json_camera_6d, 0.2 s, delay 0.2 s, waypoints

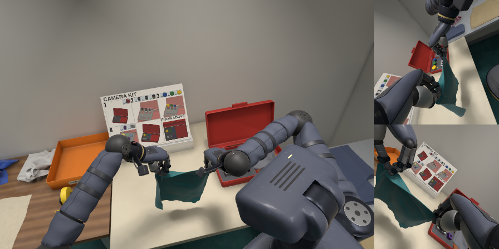R 83 168 893, -5 66 75, -34 -72 60, 0, tips 13 44 124, 21 52 126, 2 47 125, -13 47 122, -28 49 109. L -92 173 851, 7 75 65, -79 44 -42, 0, tips 15 -48 121, 22 -58 126, 3 -56 125, -13 -52 122, -28 -53 109. Base. Camera 977, -7 -76 -64
{"right": {"position": [0.083, 0.168, 0.893], "rotation": [-0.938, 0.229, -0.260, -0.343, -0.719, 0.604], "gripper": 0.000, "thumb": [0.013, 0.044, 0.124], "index": [0.021, 0.052, 0.126], "middle": [0.002, 0.047, 0.125], "ring": [-0.013, 0.047, 0.122], "little": [-0.028, 0.049, 0.109]}, "left": {"position": [-0.092, 0.173, 0.851], "rotation": [0.606, 0.489, -0.628, -0.793, 0.437, -0.425], "gripper": 0.000, "thumb": [0.015, -0.048, 0.121], "index": [0.022, -0.058, 0.126], "middle": [0.003, -0.056, 0.125], "ring": [-0.013, -0.052, 0.122], "little": [-0.028, -0.053, 0.109]}, "base": [0.000, 0.000, 0.000]}

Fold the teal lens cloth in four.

{"right": {"position": [0.087, 0.177, 0.879], "rotation": [-0.911, 0.343, -0.228, -0.408, -0.683, 0.606], "gripper": 0.000, "thumb": [0.020, 0.077, 0.105], "index": [0.019, 0.030, 0.115], "middle": [0.005, 0.036, 0.120], "ring": [-0.013, 0.047, 0.122], "little": [-0.028, 0.049, 0.109]}, "left": {"position": [-0.091, 0.198, 0.853], "rotation": [0.409, 0.568, -0.714, -0.910, 0.315, -0.270], "gripper": 0.000, "thumb": [0.019, -0.070, 0.108], "index": [0.020, -0.039, 0.118], "middle": [0.005, -0.048, 0.121], "ring": [-0.013, -0.052, 0.122], "little": [-0.028, -0.053, 0.109]}, "base": [0.000, 0.000, 0.000]}
